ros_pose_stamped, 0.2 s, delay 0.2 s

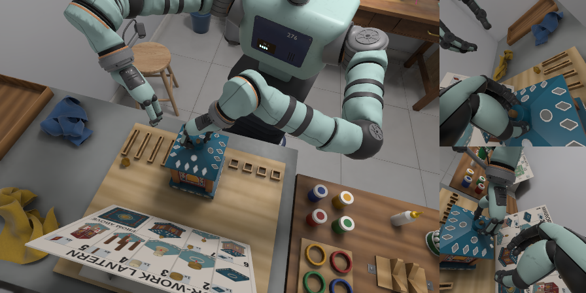R 582 -139 1103, 0 0 -100, 34 94 0, 35, tips 12 16 104, 18 64 105, 4 63 105. L 542 -36 1011, 0 0 -100, -71 71 0, 24, tips 13 -20 104, 18 -56 106, 3 -57 105. Base. Camera 807 140 1543, -46 -20 -87, -50 86 7
right_pose: {position: {x: 0.5821, y: -0.1391, z: 1.1033}, orientation: {x: 0.175, y: 0.985, z: 0.000, w: 0.000}}
right_gripper: {position: 0.0353}
right_thumb: {thumb_x: 0.0123, thumb_y: 0.0156, thumb_z: 0.1043}
right_index: {index_x: 0.0180, index_y: 0.0636, index_z: 0.1053}
right_middle: {middle_x: 0.0035, middle_y: 0.0635, middle_z: 0.1050}
left_pose: {position: {x: 0.5421, y: -0.0364, z: 1.0111}, orientation: {x: 0.382, y: -0.924, z: -0.001, w: 0.001}}
left_gripper: {position: 0.0240}
left_thumb: {thumb_x: 0.0126, thumb_y: -0.0196, thumb_z: 0.1045}
left_index: {index_x: 0.0180, index_y: -0.0558, index_z: 0.1056}
left_middle: {middle_x: 0.0030, middle_y: -0.0566, middle_z: 0.1051}
base: {forward: 0.0000, left: 0.0000, turn_left: 0.000}

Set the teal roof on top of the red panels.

right_pose: {position: {x: 0.5823, y: -0.1390, z: 1.1033}, orientation: {x: 0.175, y: 0.985, z: 0.000, w: 0.000}}
right_gripper: {position: 0.0352}
right_thumb: {thumb_x: 0.0124, thumb_y: 0.0160, thumb_z: 0.1043}
right_index: {index_x: 0.0180, index_y: 0.0637, index_z: 0.1053}
right_middle: {middle_x: 0.0033, middle_y: 0.0634, middle_z: 0.1052}
left_pose: {position: {x: 0.5421, y: -0.0364, z: 1.0099}, orientation: {x: 0.382, y: -0.924, z: 0.000, w: 0.001}}
left_gripper: {position: 0.0331}
left_thumb: {thumb_x: 0.0125, thumb_y: -0.0140, thumb_z: 0.1045}
left_index: {index_x: 0.0179, index_y: -0.0612, index_z: 0.1056}
left_middle: {middle_x: 0.0030, middle_y: -0.0618, middle_z: 0.1052}
base: {forward: 0.0000, left: 0.0001, turn_left: 0.000}
